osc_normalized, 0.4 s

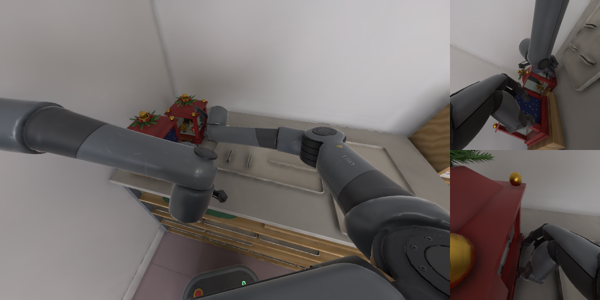R 744 -39 23, 22 46 -86, 80 -59 -12, 22, tips 14 20 123, 26 75 125, 6 43 75, -13 40 66. L 459 58 145, 52 39 -76, -85 23 -47, 17, tips 17 -23 124, 25 -69 125, 6 -44 75, -13 -40 67. Base. Camera 127 -17 520, 68 -12 -72, -18 -98 0

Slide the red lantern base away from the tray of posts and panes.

[0.090, 0.152, -0.001, -0.002, 0.008, 0.022, 0.48, 0.014, -0.009, -0.003, 0.000, 0.000, 0.000, 0.000, 0.000, 0.000, 0.000, 0.000, 0.000, 0.000, 0.000, 0.000, 0.000, 0.000, 0.000, 0.65, 0.000, 0.000, 0.000, 0.000, 0.000, 0.000, 0.000, 0.000, 0.000, 0.000, 0.000, 0.000, 0.000, 0.000, 0.003]
